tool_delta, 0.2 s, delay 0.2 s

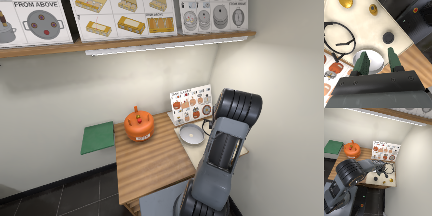R 348 634 468, 18 98 -6, -33 0 -94, 48. Base. Camera 842, 0 66 75, 100 0 0

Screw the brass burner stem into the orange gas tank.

R569496570497505514500 B500500500
